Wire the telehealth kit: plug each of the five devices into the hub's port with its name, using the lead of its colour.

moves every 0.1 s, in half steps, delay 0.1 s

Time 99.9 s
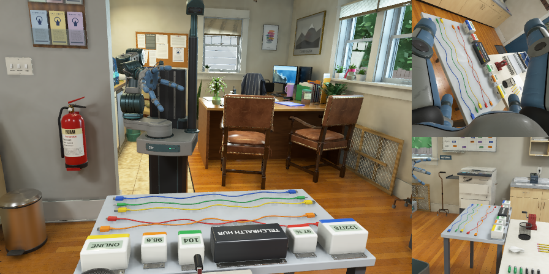C516 R453531557569529434431500428160t500407658i593500658m500593658r407500658e397498666

hold
R500494500
R500480500e500482500
R500464500e500464500
R500454500e500456500
R500454500e500458500
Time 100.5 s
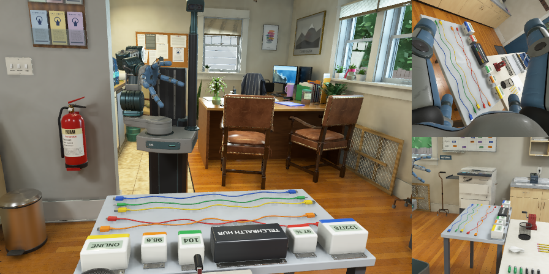C516 R453525557569529434431500428160t500407658i593500658m500593658r407500658e397495666

R500458500e500458500
R500470500e500458497
hold
R500498500
hold
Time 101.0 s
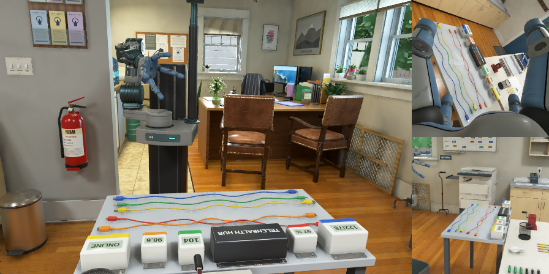C516 R453518557569529434431500428160t500407658i593500658m500593658r407500658e397485666

hold
hold
B500500501
B500500506
B500500515
B500500527
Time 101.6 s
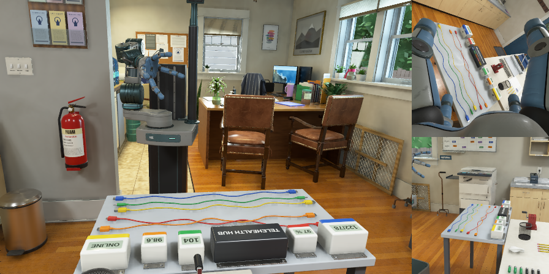C516 R454517558570529435432500427160t500407658i593500658m500593658r407500658e397485666

R501500499 B500500537
B500500545
B500500553
B500500560
B500500566
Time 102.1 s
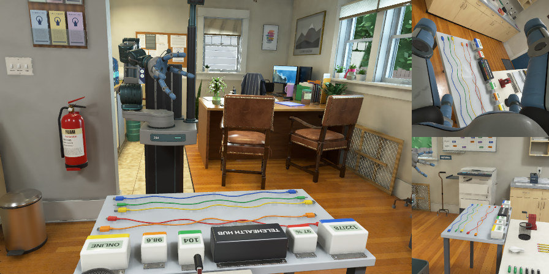C516 R471517563581529449447500415160t500407658i593500658m500593658r407500658e393485657

B500500570
R501500501 B500500574
B500500577
B500500578
B500500577
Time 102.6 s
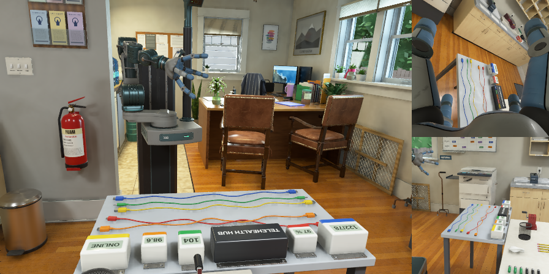C516 R493517576592529475473500404160t500407658i593500658m500593658r407500658e391485645

B500500575
B500500572
B500500568
B500500562
B500500555
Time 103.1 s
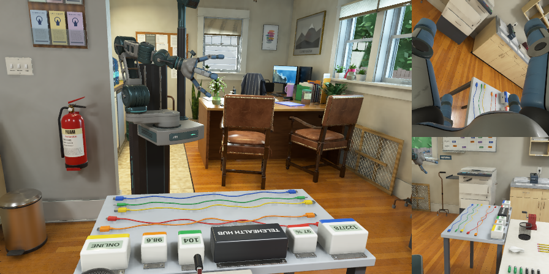C516 R509517592596529498498500400160t500407658i593500658m500593658r407500658e393485634

B500500547
R499500499 B500500538
B500500529
B500500519
B500500509
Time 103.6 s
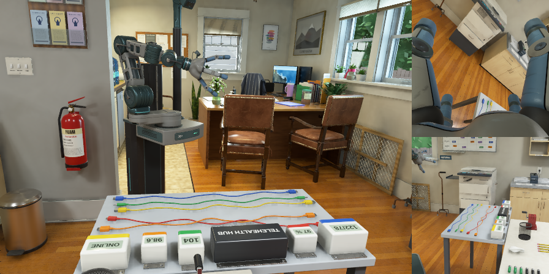C516 R516517604595529513514500401160t500407658i593500658m500593658r407500658e395485627

B504500501
B513500499
B524500499
R504502496 B535500499
B545500499
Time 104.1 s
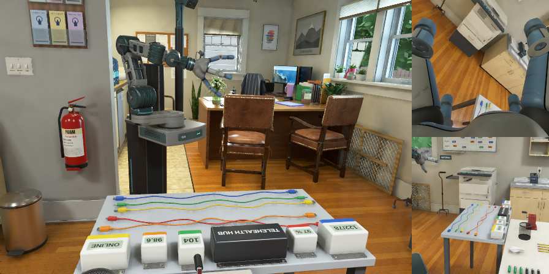C516 R523517598595529514514500401160t500407658i593500658m500593658r407500658e403485620

B552500500
B558500500
B562500500
B563500500
B562500500
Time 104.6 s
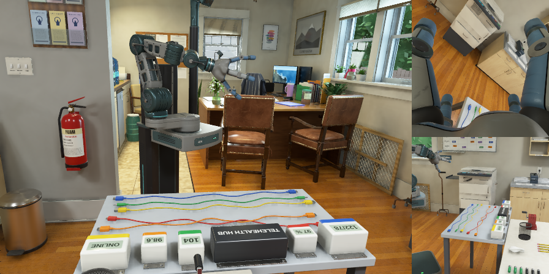C516 R545517577595529514514500401160t500407658i593500658m500593658r407500658e422485602

B559500499
B554500499
B548500500
B539500500
B528500500
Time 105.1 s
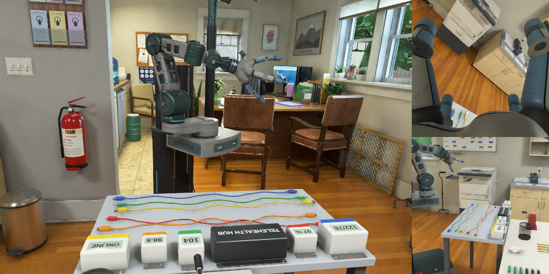C516 R567517557595529514514500401160t500407658i593500658m500593658r407500658e445485581

B517500500
B507500499
B501500490
B499500476
B499500460
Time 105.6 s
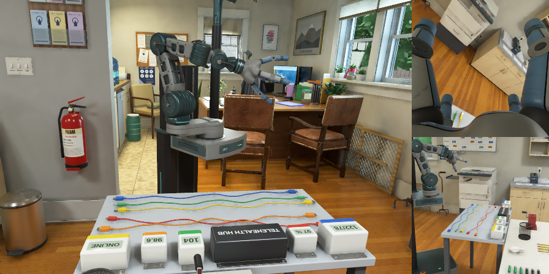C516 R570517550595529510511500401160t500407658i593500658m500593658r407500658e451485576

R500500497 B500500447
B500500438
B500500433
B500500433
B500500436
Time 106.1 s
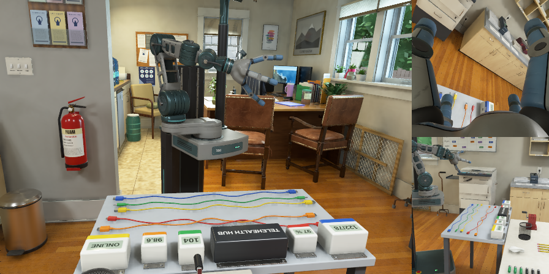C516 R558517533595529488487500401160t500407658i593500658m500593658r407500658e448485587

B500500443
B500500453
B500500467
B500500483
R501500501
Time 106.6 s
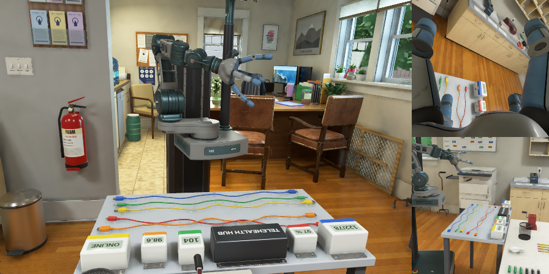C516 R547517523592529473472500404160t500407658i593500658m500593658r407500658e447485594

hold
hold
hold
R495510490496498507500t500506500i494500500m500494500r506500500 B500500500
R491522481492494514500t500512500i488500500m500488500r512500500
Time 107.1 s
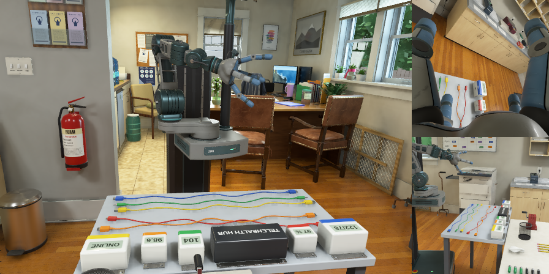C516 R547518523592529473472499404160t500407658i593500658m500593658r407500658e447485594

R489532471490490520500t500511500i489500500m500489500r511500500
R486540462485488525500t500511499i489500499m500489499r511500499
R483544460484486529500t500511500i489500500m500489500r511500500
R483546460483486530500t500511500i489500500m500489500r511500500
R484548458482488532500t500506500i489500500m500489500r511500500
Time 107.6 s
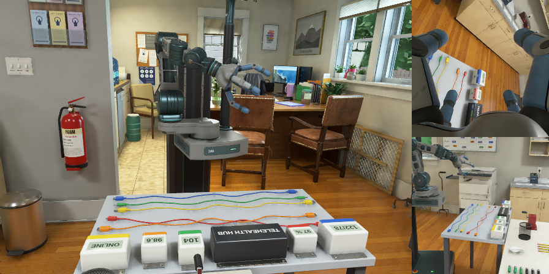C516 R543528514586546478485482403130t500426658i575500658m500575658r425500658e452483585

R484548458484488532500t500507501i489500501m500489501r511500501
R481548458484488532500t500504500i497500500m500497500r503500500
R481546458483488530500t500508500i490500500m500490500r510500500
R481546458483488530500t500518498i474500497m500474497r526500497
R484548458483488533500t500504499i493500499m500493499r507500499
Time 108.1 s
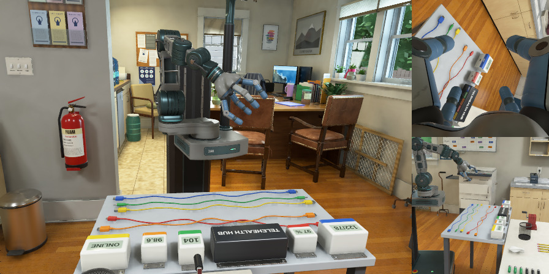C516 R538542503573565478504464407105t500438658i561500658m500561658r439500658e456481574

R484548458483488533500t500493500i509500500m500509500r491500500
R483546460483488530500
R483546460483488530500
R483548460482488532500
R484548461482488532500
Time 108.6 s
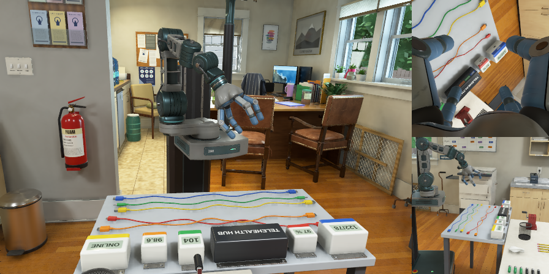C516 R533556491552581474530454417111t500435658i565500658m500564658r436500658e460481563

R484548461483488530500
R483548460483488530500
R484548458482488532500
R484548461482488532500
R484548461482488532500
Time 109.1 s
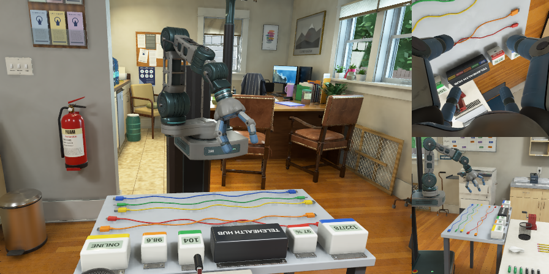C516 R528568480534588466551453428111t500435658i565500658m500565658r435500658e465481555

R483550460482488532500
R483550460483488530500
R484546461483488530500
R486544465483488528500
R490536472485490522500
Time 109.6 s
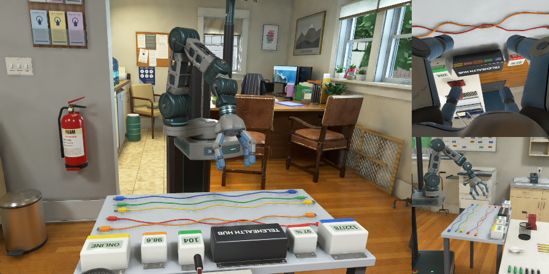C516 R523583468512588454574462444111t500435658i565500658m500565658r435500658e478483542

R491524481491494516500e526514483
R495512490495498509500
hold
hold
hold
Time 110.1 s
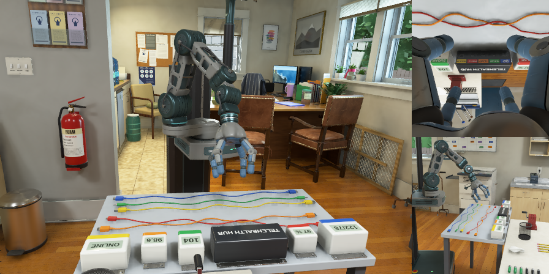C516 R521586466506587451578465448111t500435658i565500658m500565658r435500658e481484540

R511504500499492501500t500506500i495500500m500495500r505500500
R526510502499484504500t500512500i489500500m500489500r511500500
R541516502499476507500t500512500i489500500m500489500r511500500
R551520503500470508500t500512500i489500500m500489500r511500500
R555522502499468510500t500512500i488500500m500488500r512500500
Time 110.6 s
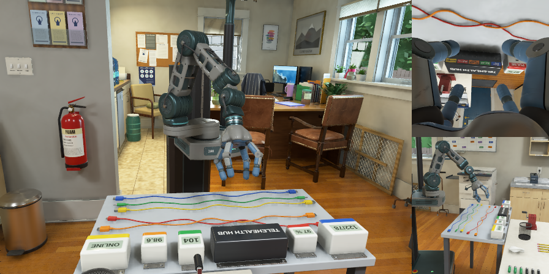C516 R528589466510587451586468460090t500446658i555500658m500555658r445500658e484485538

R558522502499466510500t500512500i488500500m500488500r512500500
R560522503499466510500t500512500i487500500m500487500r513500500
R558522502499464510500t500513500i487500500m500487500r513500500
R558522499500464511500t500512500i487500500m500486500r513500500
R558520499502466510500t500504499i493500498m500493498r507500498
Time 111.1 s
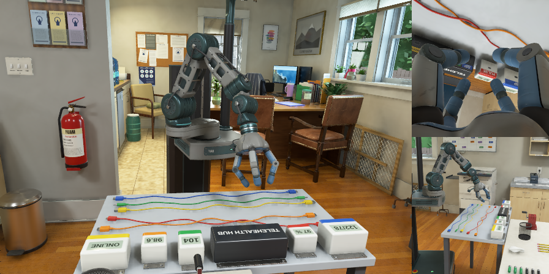C516 R544595467516588455597477490051t500466658i537500658m500537658r463500658e494488532

R557522498502466510500t500513495i480500492m500480492r520500492
R555520496502466510500t500504499i494500498m500494498r506500498
R549518494508468512500t500509497i486500495m500486495r514500495
R545516492512470514500t500495502i507500503m500507503r493500503
R545516492515470514500i506500504m500507504r493500504
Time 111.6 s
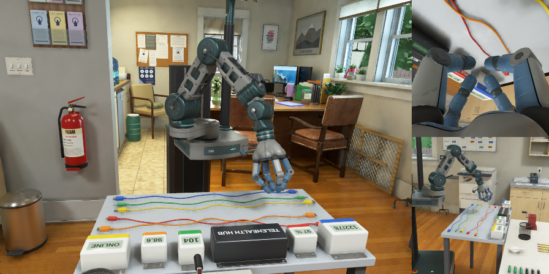C516 R559600466519592465597488520023t500478655i520500653m500520653r480500653e504492524

R544516491515470514500t500494503i508500504r492500504
R545516490515470514500
R543516488513470515500
R543516488512470514500
R545516490512470514500
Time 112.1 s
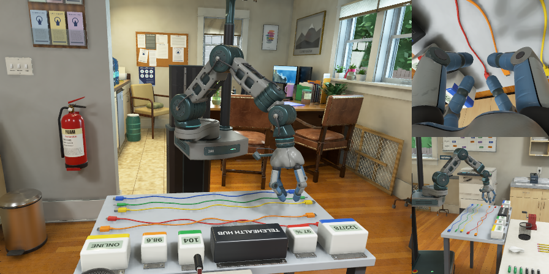C516 R570605464513598482589496545038t500471658i528500657m500528658r472500657e516498514

R543516488513470515500
R545516487515470514500
R543516488513472512500
R539516490510476512500
R538522486506484508500e544544478
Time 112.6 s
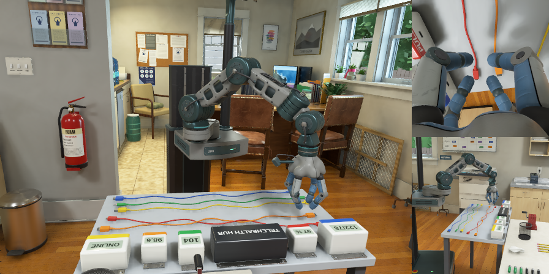C516 R582609461503600497573500568038t500471658i528500657m500528658r472500657e530508505

R536528481504492504500
R523532478
R513532480
R505520488
R501506496
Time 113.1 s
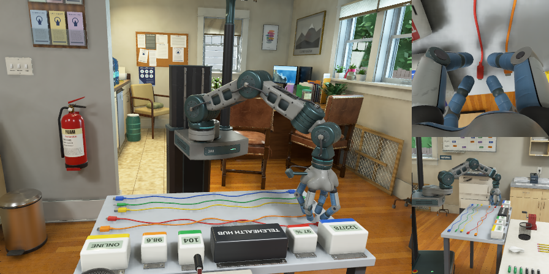C516 R588617457500600501569500572038t500471658i528500657m500528658r472500657e540519499

hold
hold
R499516501499504501500
R497532506499506501500
R499534504500504500500
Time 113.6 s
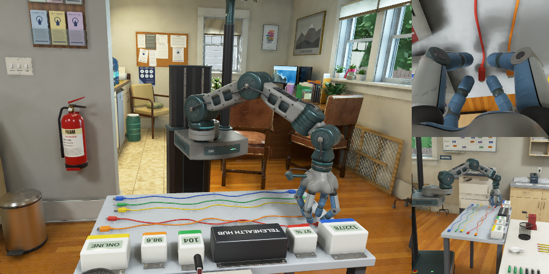C516 R588619457499600500571501571038t500471658i528500657m500528658r472500657e540520499

R499526501
R500516500
R501510501
R500508500
R500510500m500501500
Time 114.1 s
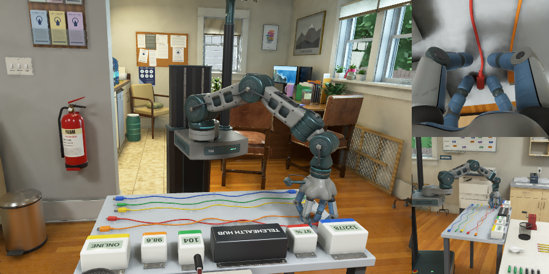C516 R588624457500600500572500570037t500471658i528500657m500528657r472500657e542522498

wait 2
R499508501t500512500i488500500m500489500r512500500
R497506500
Rt500511500i489500500m500489500r511500500
R499506501t500502498i496500497m500496497r504500497
Rt500503496i494500495m500491494r509500494
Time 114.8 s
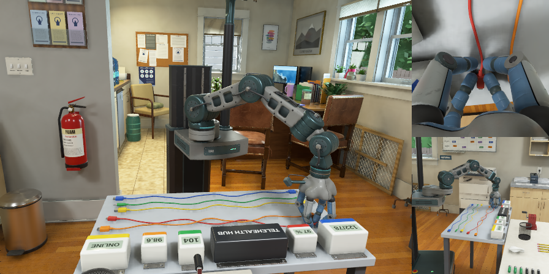C516 R588624457500600499572500570019t500483658i518500658m500521658r480500658e541522498

Rt500505495i491500493m500486491r514500491
Rt500507497i490500495m500485493r516500493
Rr515500494
R499496501t500502500
R497488500t500502499i496500498
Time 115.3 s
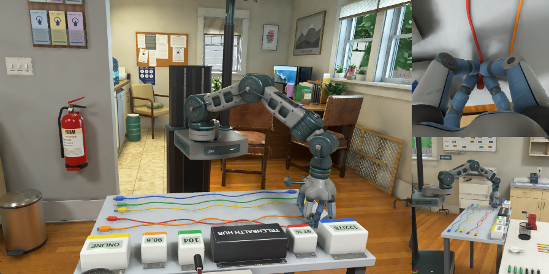C516 R588624457500600499572500570012t500488654i510500652m500520656r481500657e541522498

R496480499r515500493
R494474500
R492474500m500485493
R489478500
R492486500
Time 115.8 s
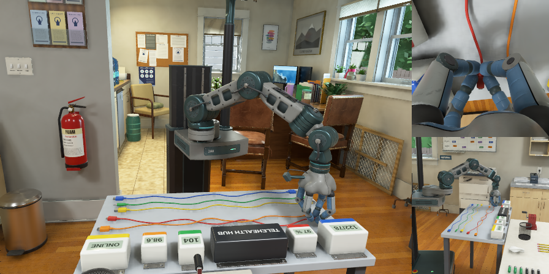C516 R587619457500600500572500570012t500488654i510500652m500520657r481500657e539518499

hold
hold
hold
hold
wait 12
R499496501499508499500
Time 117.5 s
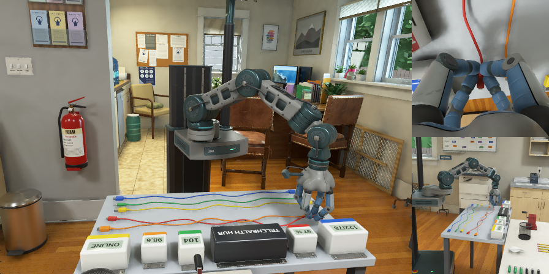C516 R586617457500600500572500570012t500488654i510500652m500520657r481500657e539518499

R497494506498516496500
R495492509498524493500
R493490510497530492500
R491488510497534492500
R491486513497534492500e475482515
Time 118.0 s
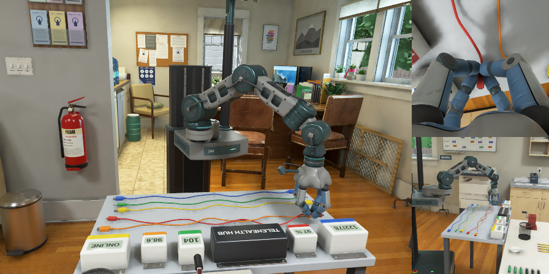C516 R585616459505600497584498554012t500488654i510500652m500520657r481500657e535514501

R491486513497536492500e474486517
R491488513497536492500e479482516
R492488512497534492500
R492488512497534492500
R492486512497536492500
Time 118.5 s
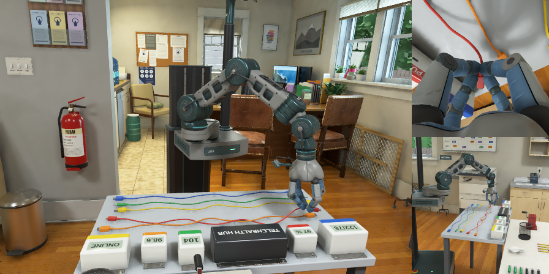C516 R583612462511599491597492524012t500488654i510500652m500520657r481500657e529509505

R492486512497536492500
R492488512497534492500
R489490512497534492500
R488490510497536492500
R488490510497536492500
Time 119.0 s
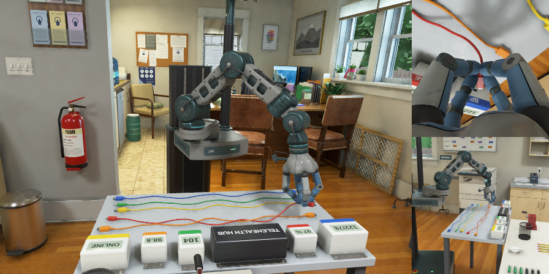C516 R580609465514598484598484491012t500488654i510500652m500520657r481500657e525503511

R485492508497536492500
R480496504498534493500
R464510489506532500500
R451524474516528506500
R452530464519524509500
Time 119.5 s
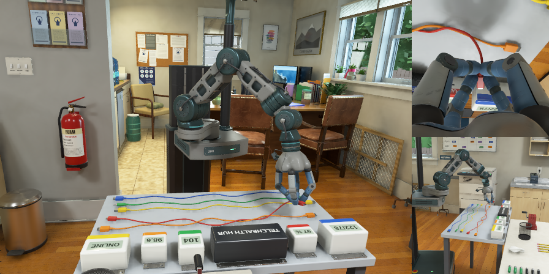C516 R573609465512597480590481460012t500488654i510500652m500520657r481500657e522501513

R462530462516520509500
R477528463514516508500
R486524460513516507500
R494520459513516507500
R499516466510512507500
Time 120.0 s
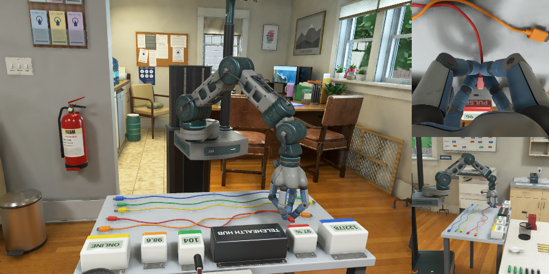C516 R566617453502600495581496442012t500488654i510500652m500520657r481500657e525510500

R501508479506506503500
hold
hold
hold
hold
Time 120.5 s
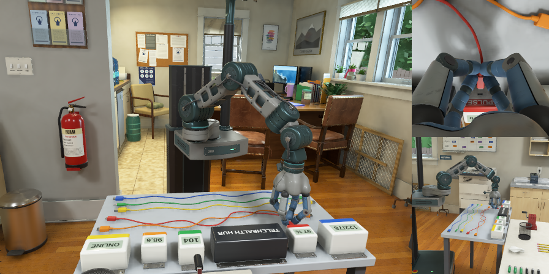C516 R566618451501600498579498439012t500488654i510500652m500520657r481500657e526512497

R500500500
Re496504502
hold
hold
hold
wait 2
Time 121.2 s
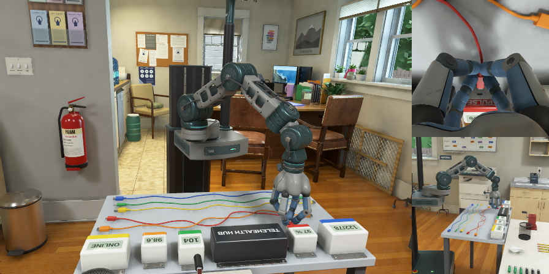C516 R566618451501600497579498439012t500488654i510500652m500520657r481500657e525513497

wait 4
R500500492
R498500485
R499500483
R501500487
R501500490499500501500
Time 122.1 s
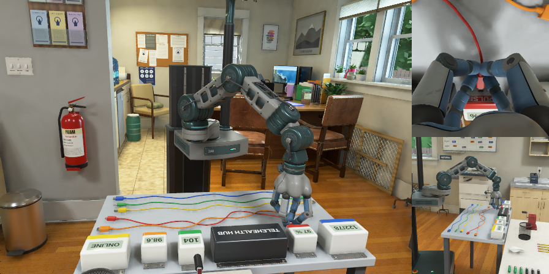C516 R566618448501600498579498439012t500488654i510500652m500520657r481500657e526514496

R500500492
R501500493
R501498493
R501498490497500500500
R501500490496500499500
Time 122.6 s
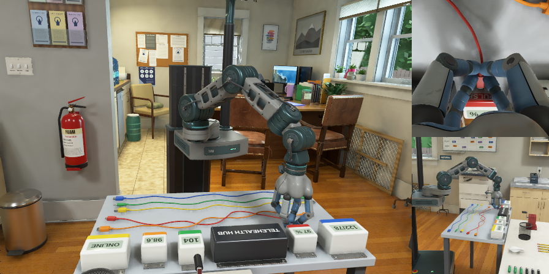C516 R566618446500600497580499439012t500488654i510500652m500519657r481500657e527515495

R501500487494500497500i495500498
R501500484493500499500
R502498483
R503498481496502499500
R502500480494502497500
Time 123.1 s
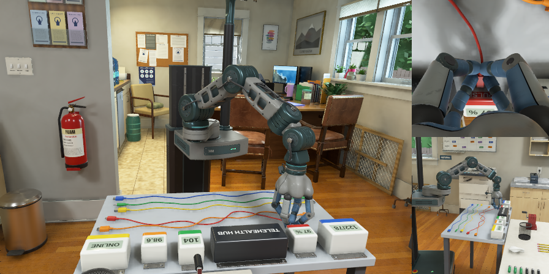C516 R566618445500600494580496440012t500488654i510500653m500519657r482500657e527515496

R499500483
R500498489
R500500494496502499500
R499500499
R497498500
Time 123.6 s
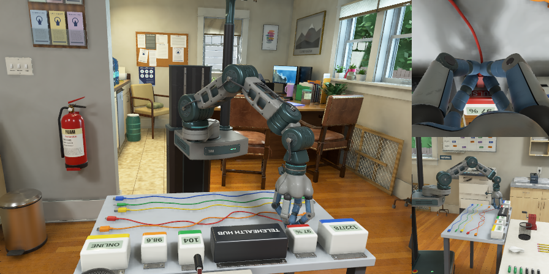C516 R566618445501600492580495440012t500488654i510500653m500519657r481500657e527514496

R499500499
R499500499
hold
hold
hold
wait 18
